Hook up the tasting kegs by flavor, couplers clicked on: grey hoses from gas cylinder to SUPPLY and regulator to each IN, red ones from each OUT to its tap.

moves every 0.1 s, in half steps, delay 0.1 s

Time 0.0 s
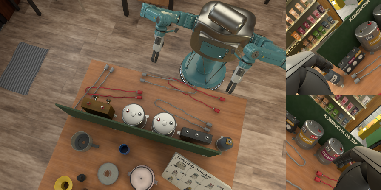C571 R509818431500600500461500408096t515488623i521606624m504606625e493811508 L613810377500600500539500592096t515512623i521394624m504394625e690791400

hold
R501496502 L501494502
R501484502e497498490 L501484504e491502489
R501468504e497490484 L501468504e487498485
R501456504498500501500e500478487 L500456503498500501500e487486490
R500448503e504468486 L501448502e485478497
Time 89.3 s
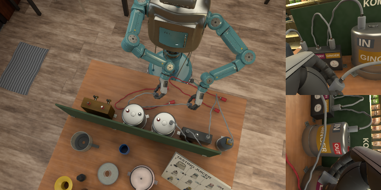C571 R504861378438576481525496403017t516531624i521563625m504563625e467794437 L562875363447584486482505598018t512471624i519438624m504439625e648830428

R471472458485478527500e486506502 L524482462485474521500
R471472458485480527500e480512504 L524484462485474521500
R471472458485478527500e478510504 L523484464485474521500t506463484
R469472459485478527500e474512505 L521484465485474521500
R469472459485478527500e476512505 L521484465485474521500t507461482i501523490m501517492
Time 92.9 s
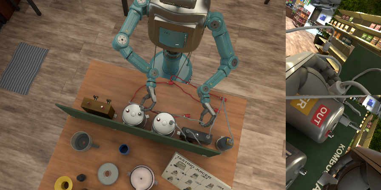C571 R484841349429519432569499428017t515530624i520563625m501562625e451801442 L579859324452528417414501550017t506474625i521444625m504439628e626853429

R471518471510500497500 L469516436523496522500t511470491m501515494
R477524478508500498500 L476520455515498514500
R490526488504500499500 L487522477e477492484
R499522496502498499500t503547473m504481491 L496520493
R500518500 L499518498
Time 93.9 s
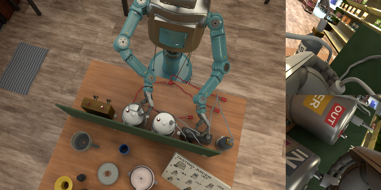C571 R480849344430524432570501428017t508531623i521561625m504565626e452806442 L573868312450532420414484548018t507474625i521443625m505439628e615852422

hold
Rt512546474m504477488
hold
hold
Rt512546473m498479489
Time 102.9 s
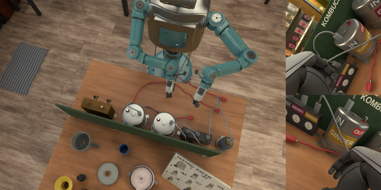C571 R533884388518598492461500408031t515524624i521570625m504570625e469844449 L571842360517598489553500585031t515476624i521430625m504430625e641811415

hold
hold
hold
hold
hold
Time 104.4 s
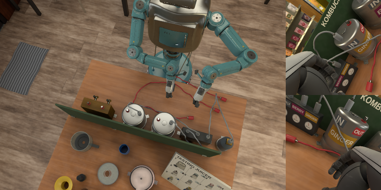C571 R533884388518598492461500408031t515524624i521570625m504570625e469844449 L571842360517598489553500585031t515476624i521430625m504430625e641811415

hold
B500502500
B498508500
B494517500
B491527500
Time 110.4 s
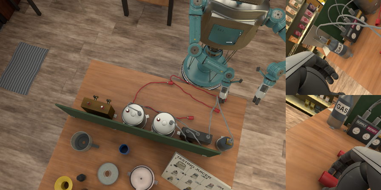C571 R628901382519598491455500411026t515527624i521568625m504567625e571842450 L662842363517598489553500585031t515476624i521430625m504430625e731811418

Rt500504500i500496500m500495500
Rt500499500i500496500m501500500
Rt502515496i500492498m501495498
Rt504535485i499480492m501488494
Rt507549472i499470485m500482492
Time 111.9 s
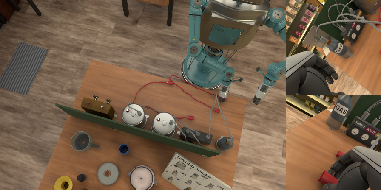C571 R627897384518598491455500411018t515531624i521563625m504563625e566841450 L662843363517598489553500585031t515476624i521430625m504430625e731811418

R438432529501484518500e429464492
R431436527503478524500e427456493 L498500501
R426442526504476528500t508550470i498466483m501479491e428454496 L481502506
R424444525504474528500e430454502 L456502515
R419448522504474528500e429452508 L430504523
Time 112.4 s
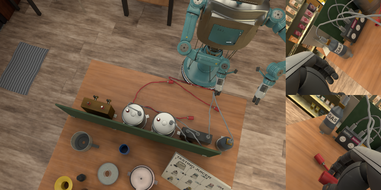C571 R609880391500600493472494404018t516531624i521563625m507563625e547831449 L659843364517598489553500585031t515476624i521430625m504430625e728811417

R419450522504474526500e431452514 L410506527
R418452520502476527500e432452518 L402510529
R416454521502476529500e434452524 L402512529
R416456521504476528500e436452530 L407512525501496496500
R416454519504476526500e437450535 L413512522502490491500
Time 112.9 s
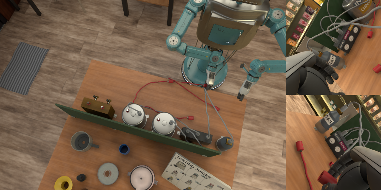C571 R586867397477597492497491400018t516530624i522563625m508563626e529818455 L635845371518598489553500585031t515476624i521430625m504430625e707813408

R416456519504474526500 L420516518504484484500
R416458519504474526500 L427518515504480478500
R414460519502476527500 L431520514505476474500
R414460519502476527500 L433520512505476474500e378470509
R427464515503480524500 L433524507505476474500e377466520
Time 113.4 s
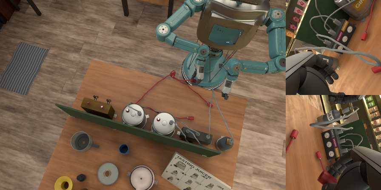C571 R565857401459590487520495402017t517530624i522563625m508563626e515809466 L617849375534594497538489592031t515476624i521430625m504430625e682812405

R445472512501484518500 L437526504503476476500
R467486508501490510500 L442534503500490492500
L448538501497508511500
R500498500501500502500 L459544495494520523500
R504500499 L467550489495524526500
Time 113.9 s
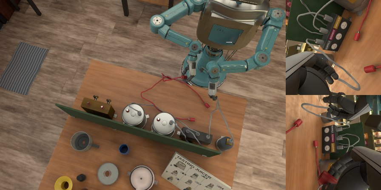C571 R552850404449584482532500405017t517530624i522563625m508563626e508804476 L601857377545589503526484595031t515476624i521430625m504430625e658810411

L480556483495526526500
L493558477493524527500
L504550478495520525500
L509538481497516520500
L507520488497510511500
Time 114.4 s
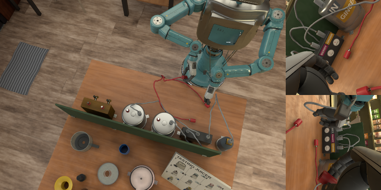C571 R552850404448584483532500405017t517530624i522563625m508563626e508804475 L596872372521597491549498587031t515476624i521430625m504430625e671821409

L503508495
hold
L500500500
hold
hold
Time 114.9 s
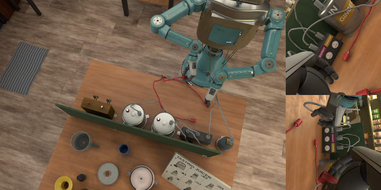C571 R552850404448584483532500405017t517530624i522563625m508563626e508804475 L596874370518598489552500586031t515476624i521430625m504430625e673822409

hold
hold
hold
hold
hold
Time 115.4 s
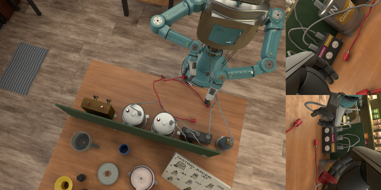C571 R552850404448584483532500405017t517530624i522563625m508563626e508804475 L596874370518598489551500586031t515476624i521430625m504430625e673822409

hold
hold
hold
hold
hold
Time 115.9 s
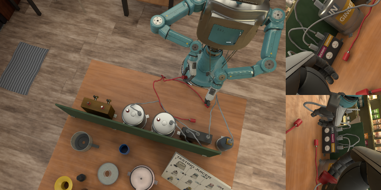C571 R552850404448584483532500405017t517530624i522563625m508563626e508804475 L596874370518598489551500586031t515476624i521430625m504430625e673822409

hold
hold
hold
hold
hold
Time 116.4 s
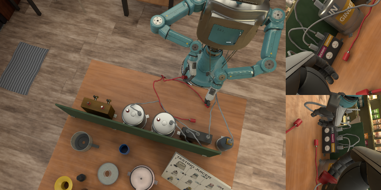C571 R552850404448584483532500405017t517530624i522563625m508563626e508804475 L596874370518598489551500586031t515476624i521430625m504430625e673822409

hold
hold
hold
hold
hold
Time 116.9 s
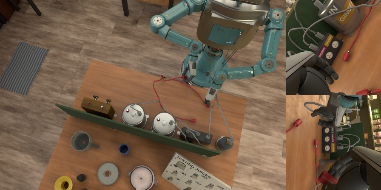C571 R552850404448584483532500405017t517530624i522563625m508563626e508804475 L596874370518598489551500586031t515476624i521430625m504430625e673822409

hold
hold
hold
hold
hold
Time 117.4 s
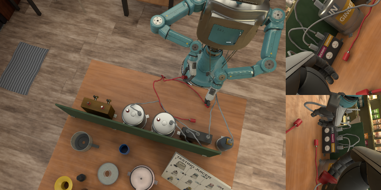C571 R552850404448584483532500405017t517530624i522563625m508563626e508804475 L596874370518598489551500586031t515476624i521430625m504430625e673822409

R502500499 L502500499 B500499500
R504500499 L504500499 B500497500
R506500498 L506500498 B500496500
R508500498 L508500498 B501496500
R510500499 L510500499 B501496500
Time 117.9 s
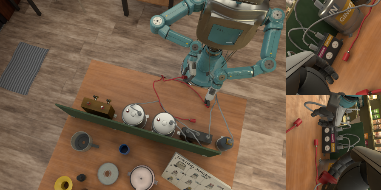C571 R552850404448584483532500405017t517530624i522563625m508563626e507804474 L596874370518598489552500586031t515476624i521430625m504430625e673822409

R512500497 L512502498e512494497 B501495500
R514500498 L514500498 B500494500
R514500498 L513498496 B500493500
R516500497 L516500497 B501492500
R517498495 L518500497 B501491500
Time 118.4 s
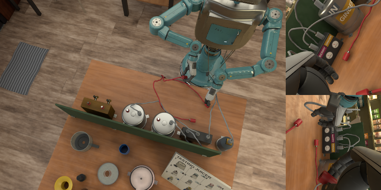C571 R552850404448584483532500405017t517530624i522563625m508563626e506805472 L596874370518598489551500586031t515476624i521430625m504430625e673822409

R519500494e513494481 L519500494 B501490500
R522500496 L520500496 B501490500
R522500496 L522500496 B501489500
R524498495 L525502495 B501488500
R524498495 L524500495 B501488500
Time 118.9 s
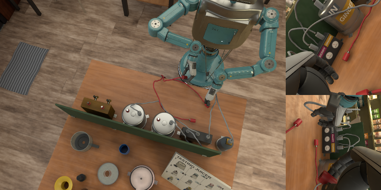C571 R552850404448584483532500405017t517530624i522563625m508563626e504804468 L596874370518598489551500586031t515476624i521430625m504430625e673822409

R526500496 L525500495 B501487500
R528500496 L528500496 B501487500
R529500493 L528500496 B501486500
R529500493 L529500493 B501486500
R530500495 L531500493 B502485500
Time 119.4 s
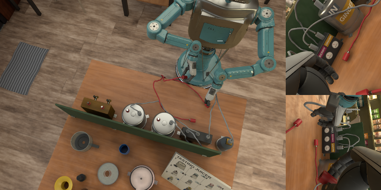C571 R552850404448584483532500405017t517530624i522563625m508563626e502805464 L596874370518598489552500586031t515476624i521430625m504430625e672822411

R532500495 L531500493 B502485500
R531500493 L531500493e527492500 B501484500
R531500493 L532500495e529490500 B501484500
R532500495e529494477 L534498494 B501484500
R533500492 L533502492 B502483500
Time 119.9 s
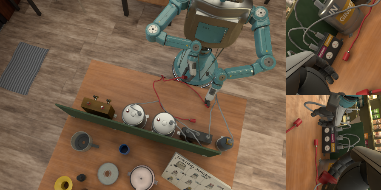C571 R552850404448584483532500405017t517530624i522563625m508563626e500805460 L596874370518598489552500586031t515476624i521430625m504430625e672821412

R535500492 L533500492 B502483500
R534500494 L534500494 B502483500
R534500494 L534500494 B501483500
R536500494 L536500494 B501483500
R534500494 L534500494 B501483500
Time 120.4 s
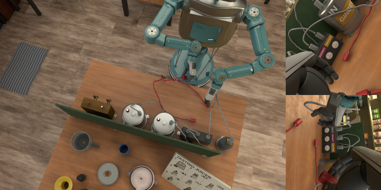C571 R552850404448584483532500405017t517530624i522563625m508563626e499805456 L596874370518598489552500586031t515476624i521430625m504430625e671820416

R534500494 L535500492 B502483500
R534500494 L533500492 B502484499
R535500492 L534500494 B502484499
R535500492 L534500494 B501484500
R534498494 L533500492 B501484501
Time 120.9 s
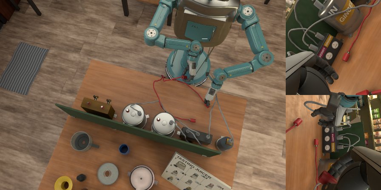C571 R552850404448584483532500405017t517530624i522563625m508563626e498806454 L596874370518598489552500586031t515476624i521430625m504430625e669820420

R532498495e530494489 L531500493 B501484500
R531500493e528492490 L532500495 B502484500
R529500493 L532500495 B502484500
R530502495 L531502493 B501485500
R530500495 L529500493 B501486500
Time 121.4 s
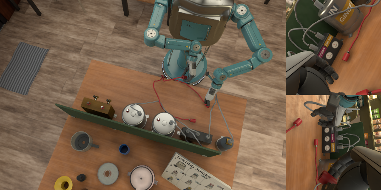C571 R552850404448584483532500405017t517530624i522563625m508563626e498805453 L596874370518598489552500586031t515476624i521430625m504430625e667819425

R530498495 L528500496 B501486500
R527500494 L527500494e519488507 B501487500
R524500495 L525500494 B501487500
R524500495 L525500494 B501488500
R524500495 L522500496 B501489500
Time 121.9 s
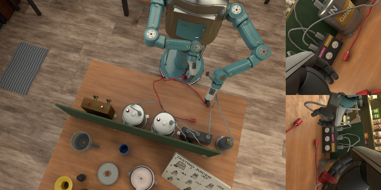C571 R552850404448584483532500405017t517530624i522563625m508563626e498805452 L596874370518598489552500586031t515476624i521430625m504430625e666817428

R524500495 L522500496 B501489500
R520498496 L522500496 B501490500
R518500497 L518500497 B501491500
R518500497 L518500497 B501491500
R518500497 L516500497 B501492500
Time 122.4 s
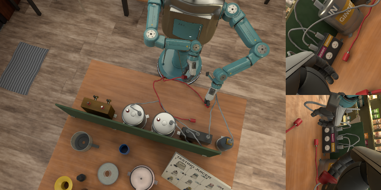C571 R552850404448584483532500405017t517530624i522563625m508563626e498806453 L596874370518598489552500586031t515476624i521430625m504430625e663816432

R513498496 L514500498 B501493500
R512500497 L514500498 B500494500
R512500498 L512500497 B500495500
R510500499 L508500498 B501495500
R508500498 L508500498 B501496500
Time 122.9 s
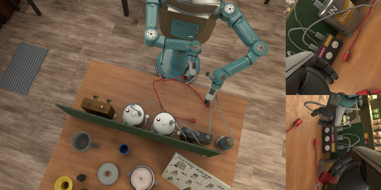C571 R552850404448584483532500405017t517530624i522563625m508563626e498806453 L596874371518598489552500586031t515476624i521430625m504430625e662816434

R504500499 L506500498 B500497500
R504500501 L504500501
hold
hold
R499500498
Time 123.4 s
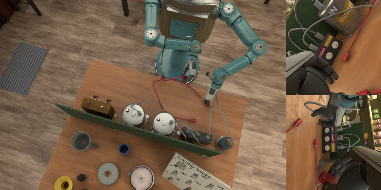C571 R552850404448584483532500405017t517530624i522563625m508563626e498806453 L596874371518598489552500586031t515476624i521430625m504430625e662816434

hold
hold
L498502515504504507500t500503500i500497500m500497500
L496504530511506516500t500505500i500495500m500495500
L494504543515510523500t500504500i500496500m500496500
